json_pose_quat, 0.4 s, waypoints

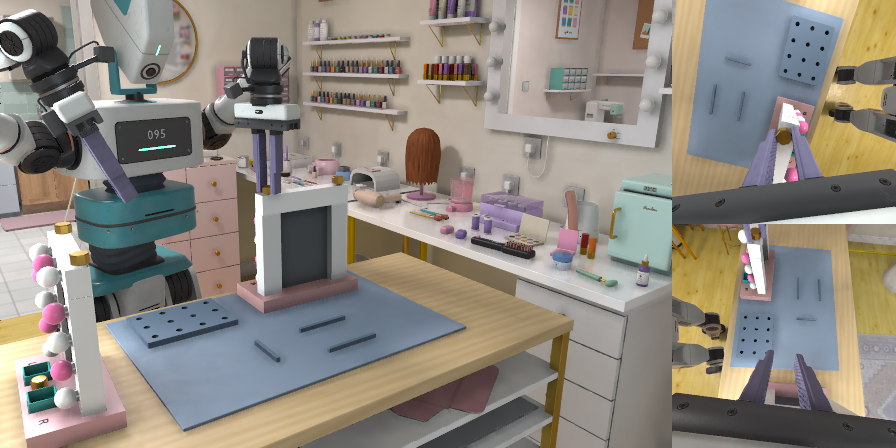R 503 -301 307, 16 40 -90, 93 -36 0, 33. L 510 12 264, 0 0 -100, -99 -14 0, 24. Base. Camera 1338 -791 503, -61 75 -27, 78 63 1
{"right": {"position": [0.503, -0.301, 0.307], "rotation": [0.125, -0.804, -0.552, -0.183], "gripper": 0.033}, "left": {"position": [0.510, 0.012, 0.264], "rotation": [0.001, -0.755, 0.656, -0.001], "gripper": 0.024}, "base": [0.000, 0.000, 0.000]}

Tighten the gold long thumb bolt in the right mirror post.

{"right": {"position": [0.503, -0.301, 0.306], "rotation": [0.126, -0.804, -0.551, -0.186]}, "left": {"rotation": [0.001, -0.615, 0.788, -0.001], "gripper": 0.000}}
